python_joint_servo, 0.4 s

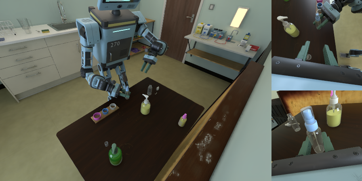R joints 12 14 3 108 -112 48 -55, 499 -202 883, 73 62 -27, 65 -76 2, 31. L joints 73 23 -55 105 72 -72 147, 473 -33 1024, 13 -68 -73, -96 8 -25, 40. Torso joints 479. Base. Camera 1074 -636 1545, -57 50 -65, 63 77 4
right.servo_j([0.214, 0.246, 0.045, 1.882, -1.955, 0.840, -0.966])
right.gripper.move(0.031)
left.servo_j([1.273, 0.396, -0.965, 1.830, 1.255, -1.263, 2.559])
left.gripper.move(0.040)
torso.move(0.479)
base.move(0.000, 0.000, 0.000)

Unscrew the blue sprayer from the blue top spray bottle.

right.servo_j([0.239, 0.254, 0.008, 1.934, -2.110, 0.861, -0.907])
right.gripper.move(0.021)
left.servo_j([1.322, 0.409, -1.054, 1.799, 1.278, -1.168, 1.879])
